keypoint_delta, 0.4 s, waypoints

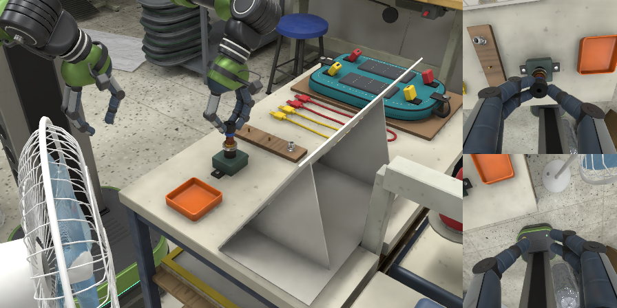R -259 482 767, 0 100 0, -76 0 -65, 28, tips 0 -23 145, 12 22 147, -12 22 147. L -11 535 835, 1 100 1, -77 1 -64, 16, tips 0 18 144, 12 -16 145, -12 -16 146. Base. Camera 647, -1 59 81, 100 1 0

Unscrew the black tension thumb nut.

R500500500503500503497500498t500500500i500500500m500500500 L502500502530499497466500494t500479491i500516494m500516494 B500500500
